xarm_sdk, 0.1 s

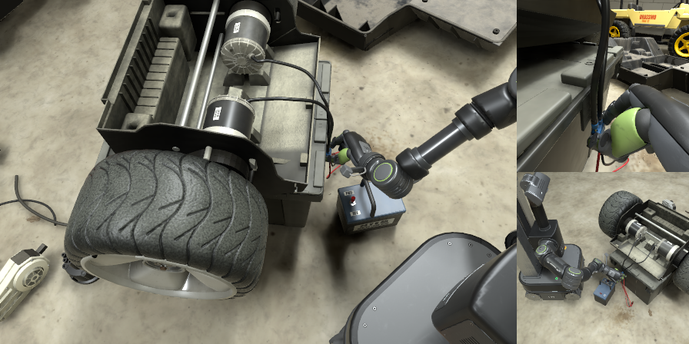R 521 -112 227, 55 35 -76, 65 -75 13, 9, tips 17 32 114, 21 63 112, 7 51 61, -12 48 55, -26 45 51. Camera 172 295 1119, 42 -23 -88, -63 -77 -10
arm.set_servo_cartesian([521.2, -112.1, 227.0, 170.1, -39.6, 47.5])
arm.set_gripper_position(88)
arm.move_thumb(17.3, 31.9, 113.5)
arm.move_index(20.7, 63.0, 112.4)
arm.move_middle(6.7, 50.5, 61.4)
arm.move_ring(-11.8, 47.8, 54.9)
arm.move_little(-25.9, 45.2, 51.2)

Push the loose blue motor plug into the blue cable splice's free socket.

arm.set_servo_cartesian([521.3, -111.1, 229.2, 170.1, -39.6, 47.5])
arm.set_gripper_position(0)
arm.move_thumb(20.7, 54.0, 105.4)
arm.move_index(21.9, 48.1, 107.9)
arm.move_middle(6.8, 50.6, 61.4)
arm.move_ring(-11.8, 47.5, 55.0)
arm.move_little(-25.7, 45.2, 51.2)
